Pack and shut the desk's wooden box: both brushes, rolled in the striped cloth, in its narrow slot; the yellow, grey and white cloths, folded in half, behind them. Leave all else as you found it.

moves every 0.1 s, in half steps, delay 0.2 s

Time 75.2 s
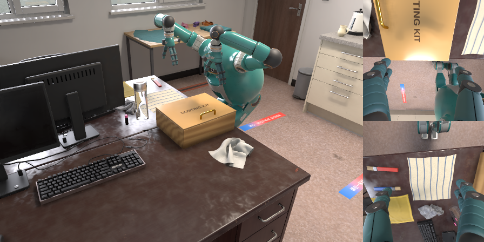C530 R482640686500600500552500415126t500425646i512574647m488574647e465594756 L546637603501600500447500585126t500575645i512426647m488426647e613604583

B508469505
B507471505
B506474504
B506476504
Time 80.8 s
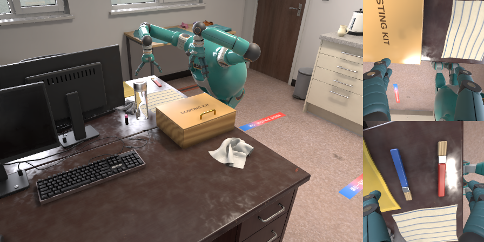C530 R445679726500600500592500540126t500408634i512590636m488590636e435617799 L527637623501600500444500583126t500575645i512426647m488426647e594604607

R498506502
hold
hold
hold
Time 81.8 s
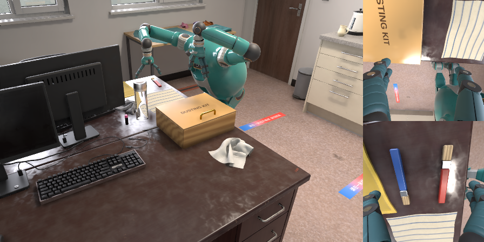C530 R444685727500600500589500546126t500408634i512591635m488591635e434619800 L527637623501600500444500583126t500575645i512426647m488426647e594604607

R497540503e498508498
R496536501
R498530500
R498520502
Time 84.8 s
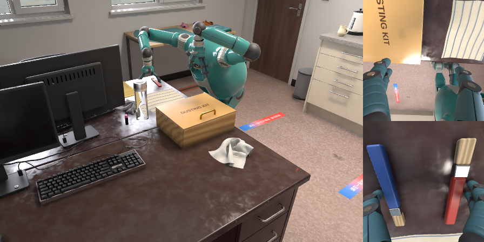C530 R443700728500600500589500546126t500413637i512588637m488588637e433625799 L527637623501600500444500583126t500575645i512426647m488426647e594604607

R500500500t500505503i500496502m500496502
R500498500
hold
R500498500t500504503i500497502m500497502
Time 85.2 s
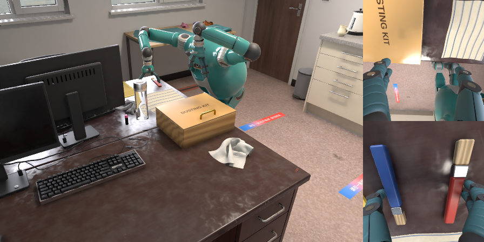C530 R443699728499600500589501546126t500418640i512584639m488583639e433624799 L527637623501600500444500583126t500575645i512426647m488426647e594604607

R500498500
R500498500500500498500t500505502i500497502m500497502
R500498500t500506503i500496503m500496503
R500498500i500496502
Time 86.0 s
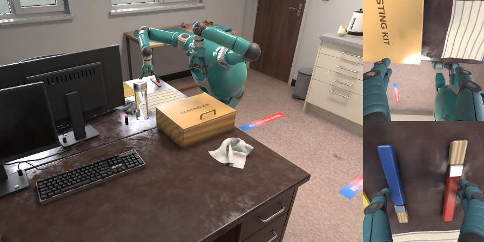C530 R443698728500600500589500546126t500424644i512578644m488577644e433624800 L527637623501600500444500583126t500575645i512426647m488426647e594604607

Rt500512504i500490505m500490505
Rt500511502i500492503m500491503
Ri500494502
R500504500t500507501
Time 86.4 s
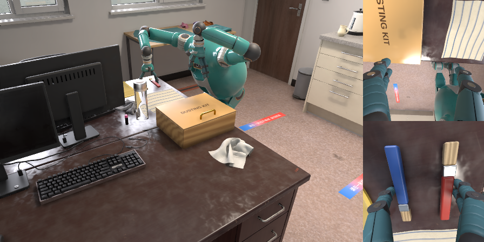C530 R443697728500600499589500546118t500433648i512568648m488568649e433624800 L527637623501600500444500583126t500575645i512426647m488426647e594604607

hold
Rt500503500i500497500m500498500
Rt500501499i500499499m500500499
R500504502t500505500i500496500m500496500
R500500500t500506500i500495500m500495500
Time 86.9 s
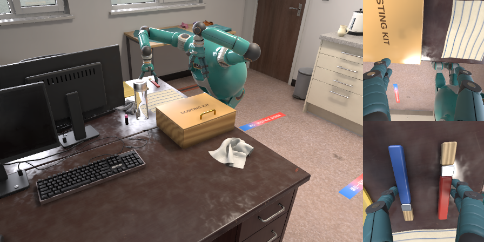C530 R443697728500600500589500546109t500438648i512564649m488564649e433624800 L527637623501600500444500583126t500575645i512426647m488426647e594604607

R500498500t500508500i500494500m500494500
R500498500t500507500i500495500m500495500
R500498500t500505500i500496500m500496500
R500496500t500491498i500505498m500505498
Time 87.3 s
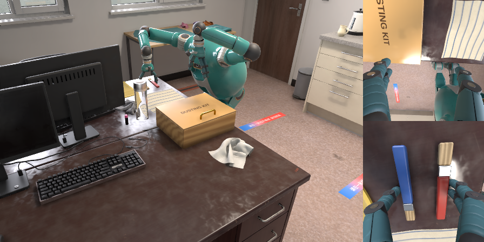C530 R443697728500600500589500546098t500444648i512559649m488559649e433623800 L527637623501600500444500583126t500575645i512426647m488426647e594604607

hold
hold
hold
Rt500510500i500494500m500495500
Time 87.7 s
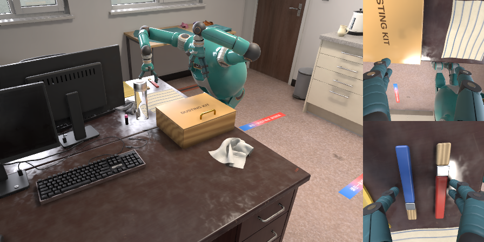C530 R443696728500600500589500546106t500438646i512561647m488561647e433623800 L527637623501600500444500583126t500575645i512426647m488426647e594604607

Rt500510500i500489500m500489500
Rt500511500i500489500m500489500
Rt500498500i500501500m500501500
Rt500501500i500499500m500499500
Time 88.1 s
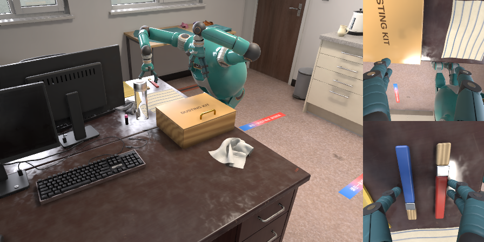C530 R443696728500600500589500546093t500445646i512555647m488555647e433623800 L527637623501600500444500583126t500575645i512426647m488426647e594604607

R502500500t500500499i500496500m500496500
Ri500496500m500496500
Rt500503500i500496500m500496500
Rt500504500i500497500m500496500
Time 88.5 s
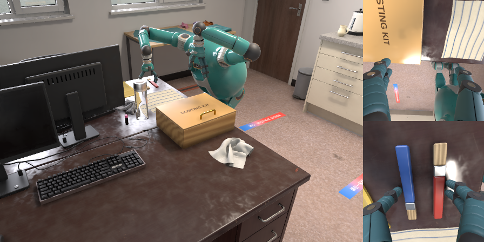C530 R443696728500600500589500546088t500447646i512552647m488552647e433623800 L527637623501600500444500583126t500575645i512426647m488426647e594604607

hold
Rt500499500i500499500m500500499
Rt500503500i500496500m500497500
Rt500501500i500499500m500499500
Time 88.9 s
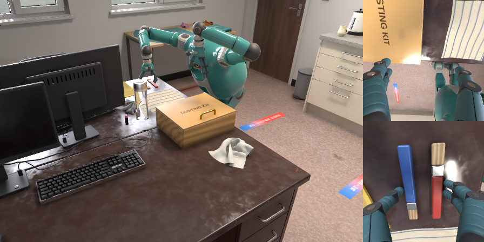C530 R443696728500600500589500546081t500450645i512549647m488548647e433623800 L527637623501600500444500583126t500575645i512426647m488426647e594604607

Rt500503500i500498500m500497500
Rt500502500i500498500
Rt500502500m500498500
Rt500507500i500494500m500494500
Rt500499500i500500499m500499500
Rt500503500i500497500m500497500
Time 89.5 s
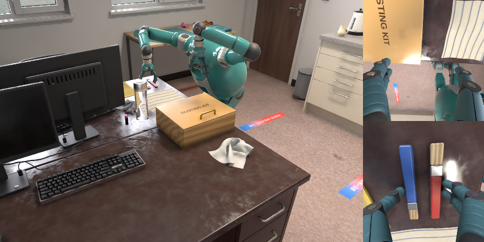C530 R443696728500600500589500546077t500452645i512546647m488546647e433623800 L527637623501600500444500583126t500575645i512426647m488426647e594604607

Rt500503500i500498500m500498500
Ri500497500m500497500
R500498500t500507500i500494500m500494500
Rt500502500i500498500m500498500
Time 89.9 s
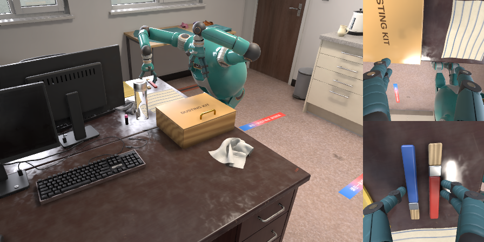C530 R443696728500600500589500546070t500456645i512543647m488543647e433623800 L527637623501600500444500583126t500575645i512426647m488426647e594604607

Rt500499500i500501500m500501500
Rt500501500i500499500m500499500
Rt500501500i500499500m500499500
Rt500503500i500496500m500496500
Rt500503500i500497500m500497500
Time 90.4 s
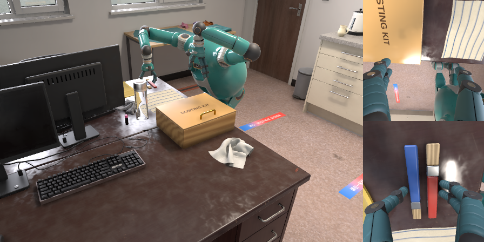C530 R443696728500600500589500546062t500460646i512539647m488539647e433623800 L527637623501600500444500583126t500575645i512426647m488426647e594604607

Rt500502500
Rt500505500i500497500m500497500
Rt500503500i500497500
Rt500504500m500497500
R500498500t500501500i500499500m500499500
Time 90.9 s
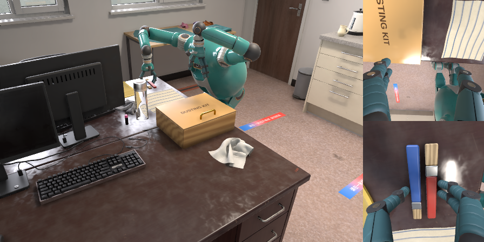C530 R443696728500600500589500546057t500463646i512536647m488536647e433623800 L527637623501600500444500583126t500575645i512426647m488426647e594604607

Ri500499500
Rt500499500
hold
hold
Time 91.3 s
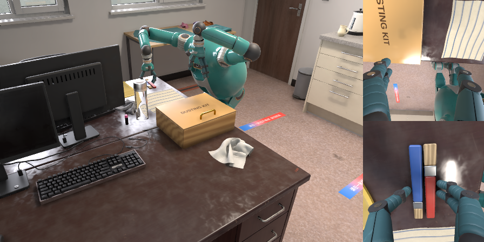C530 R443696728500600500589500546052t500465646i512534647m488534647e434623800 L527637623501600500444500583126t500575645i512426647m488426647e594604607

R500506500t500503500i500498500m500498500
R500510500t500507499i500495499m500495499
R500508500t500501500i500499500m500499500
Rt500505499i500495499m500495499
Rt500509498i500492499m500492499
Rt500510498
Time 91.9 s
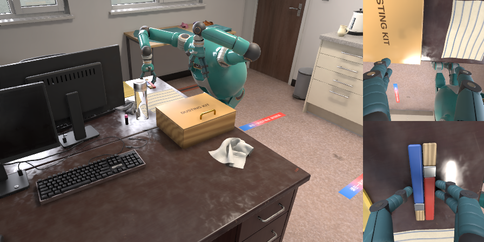C530 R443697728500600500589500546046t500469645i512532646m488532646e433624800 L527637623501600500444500583126t500575645i512426647m488426647e594604607

Rt500511498i500491499m500492499
Rt500512497m500492498
Rt500513497i500489498m500490498
hold
hold
Rm500490498
hold
hold
hold
hold
hold
hold
hold
hold
hold
hold
hold
hold
hold
hold
hold
hold
hold
hold
hold
hold
hold
hold
hold
hold
hold
hold
hold
hold
hold
hold
hold
hold
hold
hold
hold
hold
hold
hold
hold
hold
hold
hold
hold
Rt500510498i500491498m500492499
Rt500512497i500490498m500491499
Rt500513497i500489498m500490498
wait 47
Rt500510497i500491498m500492498
Rt500512497i500490498m500491498
Rt500513497
Ri500489498m500490498
hold
hold
hold
hold
hold
hold
hold
hold
hold
hold
hold
hold
hold
hold
hold
hold
hold
hold
hold
Ri500489497
hold
hold
hold
hold
hold
hold
hold
hold
hold
hold
hold
hold
hold
hold
hold
hold
hold
hold
hold
hold
hold
hold
Ri500490498
hold
hold
hold
hold
hold
hold
hold
hold
hold
hold
hold
hold
hold
hold
hold
hold
hold
Lt500499500i500501500m500501500
R500494500 L500502502500496500500
R500486498 L498506502500492500500t500497500i500503500m500503500
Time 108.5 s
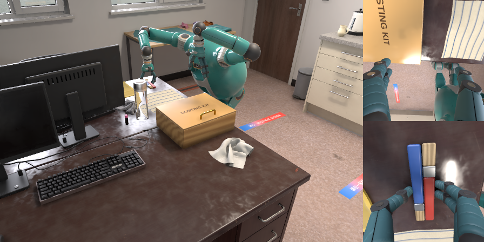C530 R443697728500600500589500546042t500470645i512529646m488529646e433624800 L527637623501600500444500583126t500575645i512426647m488426647e594604607

R502480498 L497508505500488500500t500493503i500505502m500505502
R503478495 L497512507500484500500t500497500i500503500m500503500
R506480490 L498514511500480500500t500495501i500504501m500504501
R511484483 L496516511500476500500t500487503i500510503m500510503
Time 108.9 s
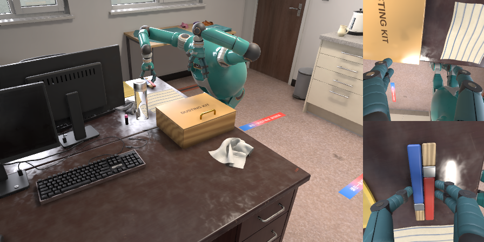C530 R443694727500600500589500546042t500470645i512529646m488529646e434623800 L526639624501600500438500579124t500570647i512430647m488430647e594604606

R515488476 L496518511500476500500t500498499i500503499m500503499
R518490471 L496518511500476500500t500501498
R523490464 L496518511500476500500t500503497
R526490461 L496518511500476502500t500499499i500502499m500502499
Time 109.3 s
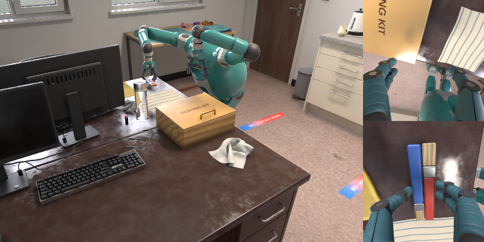C530 R446691723500600500589500546042t500470645i512529646m488529646e433622796 L526643627501600500425501567110t500563648i512437648m488437648e594605606

R528492459 L496518511500476502500t500496500i500504500m500504500
R529494456e494496446 L496516509502474500500t500495500i500504500m500504500
R529496456e496496446 L496516509502474500500i500504500m500504500
R529496456e498498445 L496518511500476500500i500504500m500504500
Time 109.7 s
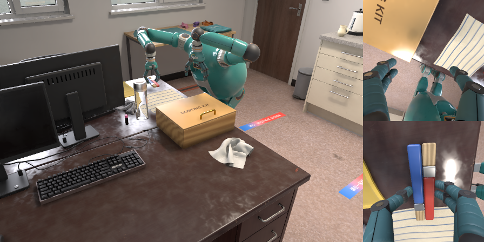C530 R452689715500600500589500546042t500470645i512529646m488529646e431622787 L525646629500600500414500551108t500563646i512438647m488438647e594605606

R528498459 L496518511500476500500t500498500i500504500m500504500
R528498461 L496516511500476500500t500494500i500504500m500504500
R526500463500498500500 L496518511500476500500t500492500i500504500m500504500
R525500464 L496518511500476500500t500494500i500505500m500505500
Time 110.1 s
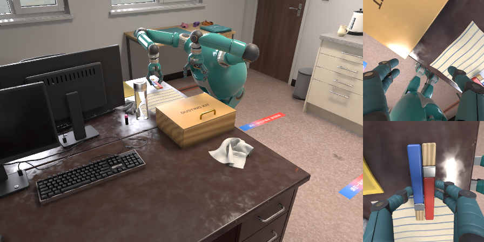C530 R458688705500600500589500546042t500470645i512529646m488529646e430622775 L524650631501600500406500534100t500559646i512443647m488443647e593605606

R525500464500498500500 L496518511500476500500t500494500i500505500m500505500
R526500461 L496516511500476500500t500497500i500505500m500505500
R526500461500498500500 L496516511500476502500t500494500i500505500m500505500
R526502461e509496457 L496518511500476502500t500493500i500505500m500505500
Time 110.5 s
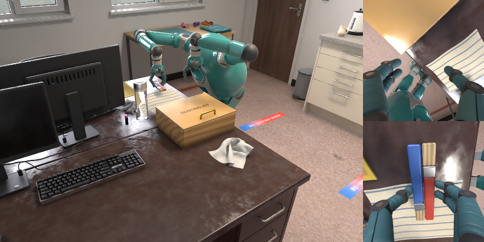C530 R464688697500600500588500547042t500470645i512529646m488529646e431623764 L523654634501600500401501516086t500551646i512448647m488448647e591605605

R526502463498498500500 L496518511500476500500i500505500m500505500
R526502463500498500500 L496518511500476500500t500497500i500505500m500505500
R526502463500496500500 L496518511500476500500t500496500i500505500m500505500
R526504463 L496516511500476500500i500505500m500505500
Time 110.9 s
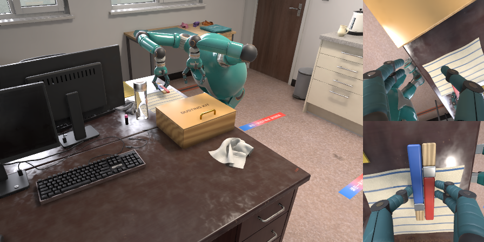C530 R469689689500600500588500548042t500470645i512529646m488529646e433623754 L522658636500600500400500497074t500544646i512454647m488454647e590605605

R525504464 L496516511500474500500i500505500m500505500
R523504466500498500500 L496518511500474500500t500496500i500505500m500505500
R523504468 L496518511502476500500t500496500i500505500m500505500
R522506468498498500500 L496518511502476502500t500495500i500505500m500505500
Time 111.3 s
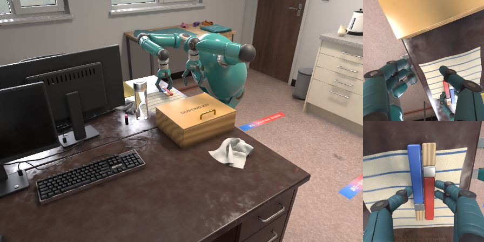C530 R475689680500600500587500550042t500470645i512529646m488529646e436624744 L521662639500600500402500478065t500541646i512459647m488459647e588605605

R520506469498498500500 L496516511500476502500t500495500i500505500m500505500
R520508471500498500500 L496516511500476500500t500495500i500505500m500505500e490492502
R516512478500498500500e515502474 L496516509500478500500t500495500i500505500m500505500
R511516483e512500481 L495512507500482500500t500494500i500505500m500505500
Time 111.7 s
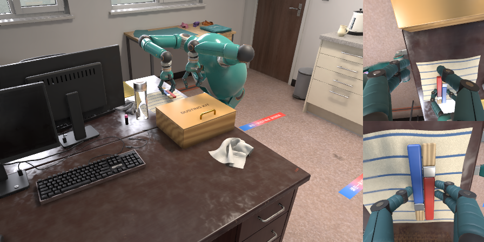C530 R480691673500600500586500551042t500470645i512529646m488529646e440626736 L521666641500600500408500460054t500535646i512465647m488465647e586606604

R508514488e508504488 L499508506500488500500i500505500m500505500
R506514490e506506490 L499506504500492500500t500491498i500507499m500507499
Re501510496 L498506502500496500500t500499500i500502500m500502500
Lt500501500
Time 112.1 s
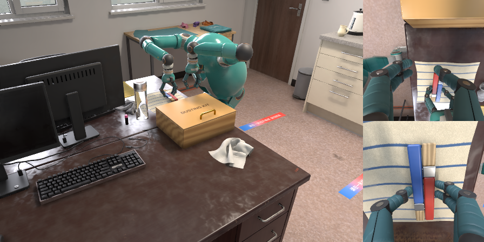C530 R482694670500600500586500552042t500470645i512529646m488529646e443626732 L520668643500600500414500449042t500529646i512471647m488471647e584604605

hold
hold
hold
hold
